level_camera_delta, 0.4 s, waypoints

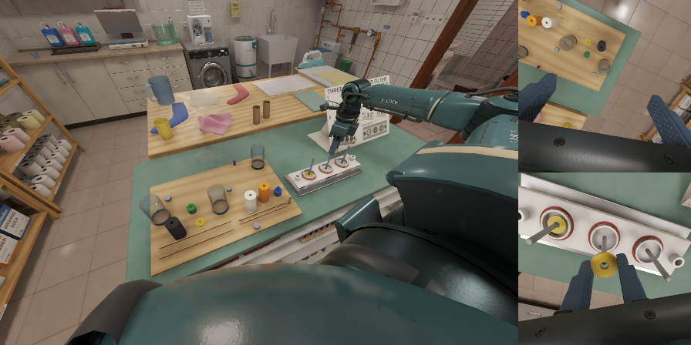R 283 413 529, 0 100 0, 58 1 81, 29. L -242 -8 222, 0 100 0, -82 0 -57, 110. Base. Head -34 46. Camera 561, 0 72 70, 100 0 0

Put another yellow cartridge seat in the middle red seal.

R499510500500500500498 L500500500 B500500500 E501499
